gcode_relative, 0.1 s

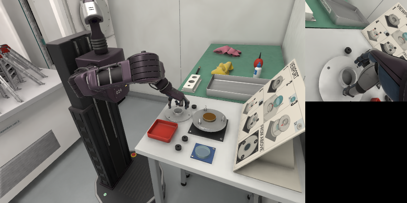R 369 100 904, 0 0 -100, 94 34 0, 67, tips 13 0 104, 20 79 106, 6 79 105, -8 34 55, -18 33 49. Base. Camera 647 -600 1432, -43 72 -54, 88 46 -10

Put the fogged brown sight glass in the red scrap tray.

G91 G1 X7.9 Y-2.7 Z14.2 A0.0 B0.0 C0.0 S67.5
M100 (index) 0.1 1.1 0.0
M100 (middle) 0.0 1.2 0.0
